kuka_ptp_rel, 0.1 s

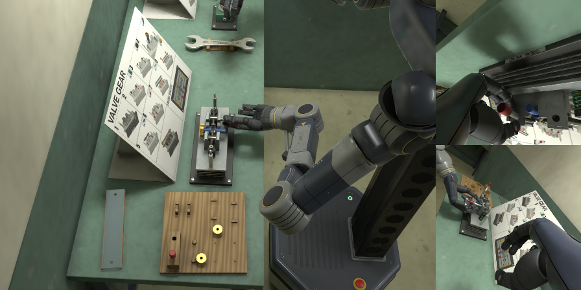R joints 77 55 -54 86 101 -98 -64, 431 -332 223, 12 27 -96, 37 88 29, 32, tips 15 24 124, 24 70 125, 6 70 125, -10 40 66, -21 39 59. L joints 22 51 -123 106 -23 -74 -49, 435 -28 101, 100 -6 7, -3 50 86, 19, tips 15 -30 125, 24 -64 126, 6 -64 126, -10 -40 66, -22 -39 59. Torso joints 667. Base. Camera 417 814 1217, 3 -56 -83, -100 -5 0

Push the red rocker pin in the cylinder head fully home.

R: PTP_REL {A1 -0.01, A2 0.01, A3 0.00, A4 -0.05, A5 0.00, A6 0.00, A7 -0.03}
L: PTP_REL {A1 0.46, A2 0.11, A3 -1.36, A4 -0.12, A5 -1.84, A6 0.36, A7 0.82}
